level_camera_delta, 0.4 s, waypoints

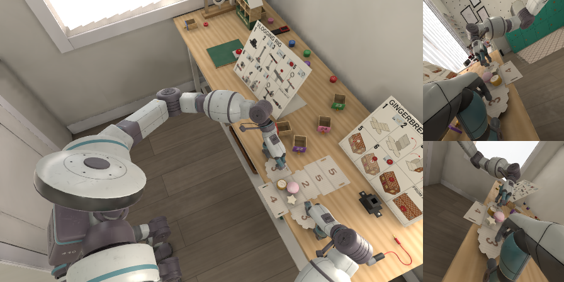R 305 1141 301, -3 99 11, -24 -12 96, 29, tips 25 23 135, 25 91 135, 8 54 93. L 184 1141 575, 6 99 -11, -53 13 84, 28, tips 24 -24 135, 25 -91 135, 9 -54 93. Base. Camera 1915, -7 85 52, 100 9 0

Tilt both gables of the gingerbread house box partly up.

R496469509500500500496t499504498i500500500m500499499 L504469490500500500497t500497498i500500500m500499500 B500500500
